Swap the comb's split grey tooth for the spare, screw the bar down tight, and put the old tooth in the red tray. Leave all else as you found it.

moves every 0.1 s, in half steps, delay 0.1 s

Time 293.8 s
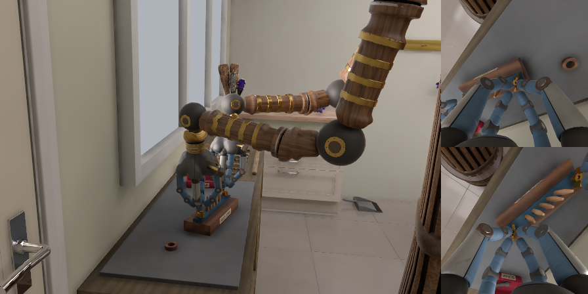C514 R507615583493598483401495512019t500480679i519500679m500519678r480500679e614532616 L487614534507598517511517402020t500520679i520500679m500481679r480500679e571549468

R502498499506406515500 L502498499493408483500
R502496499506406515500 L502498499494406485500
R502496499506408515500e475460542 L502498499494406485500
R503498498506408515500 L503498498493408483500
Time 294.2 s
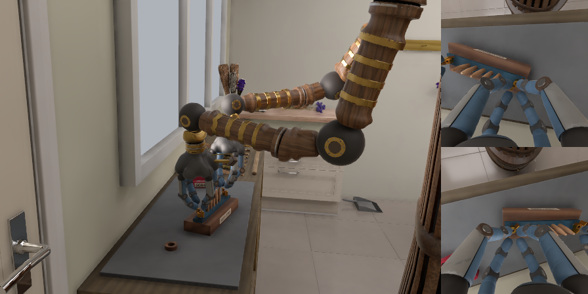C514 R507615583493598483414485451019t500480679i519500679m500519678r480500679e611527623 L486614534507598518567508427020t500520679i520500679m500480679r480500679e572549468

R502498499506408515500 L500498497493408483500
R500498497506408515500e473458531 L500500497493408483500
R502498499506406515500 L502500499493408483500
R502498499507406517500 L502498499493406483500
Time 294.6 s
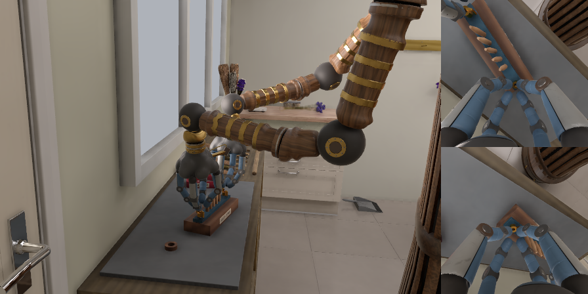C514 R507615583493598483468482407019t500480679i519500679m500519678r480500679e606518631 L486614534508598518599495488020t500520679i520500679m500480679r480500679e572549469

R502498499507408517500 L500498497491406484500
R502496499506408515500e469458522 L503498498492408486500
R502496499506406515500 L503498498494408485500
R502498499506406515500 L500500497493406483500
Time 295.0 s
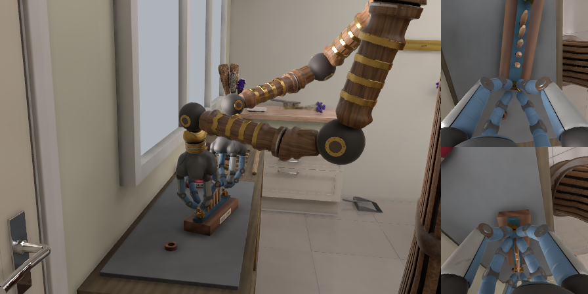C514 R507615583493598483547488412019t500480679i519500679m500519678r480500679e599507638 L487614534507598517576483563020t500520679i520500679m500480679r480500679e573549470

R502500496506408515500 L502498499493406483500
R502498499506416515500e472466510 L500498497492416486500
R502496499504438512500 L502500499496440491500
R502498499502464506500 L502498499498464494500
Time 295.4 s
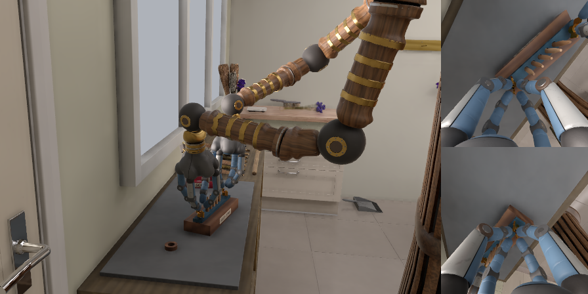C514 R507615583493598483591500459019t500480679i519500679m500519678r480500679e595500641 L486614534508598517520482596020t500520679i520500679m500480679r480500679e573549471

R503498498501486502500 L502498496499484498500
L500498497500496500500
hold
R502500499500500500500
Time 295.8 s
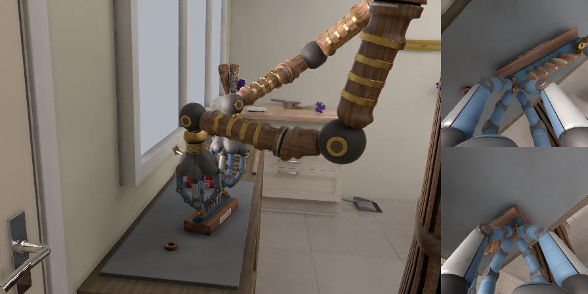C514 R507615583493598483595501469019t500480679i519500679m500519678r480500679e594500641 L486614534507598518509482598020t500520679i520500679m500480679r480500679e573549470

hold
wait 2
L503498498
R500498497
hold
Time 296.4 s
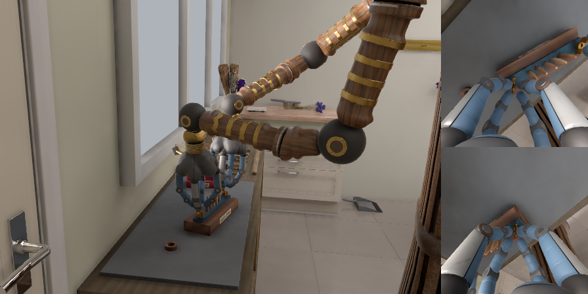C514 R507615583493598483595501469019t500480679i519500679m500519678r480500679e594500641 L486614534507598518509482598020t500520679i520500679m500480679r480500679e573549470

R502498496
hold
hold
R503510498499510498500 L502512499501514502500
